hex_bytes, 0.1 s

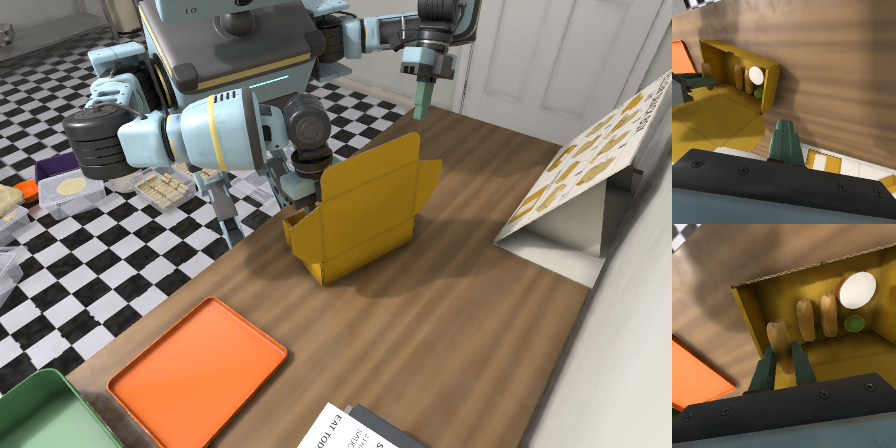R -46 547 572, 6 99 -11, 83 1 55, 22. L 157 442 790, -15 89 -42, 77 37 52, 0. Base. Camera 642, -3 69 73, 100 4 0

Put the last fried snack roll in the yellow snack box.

81F80B911800800800CE1800800800800800800FFF800800800
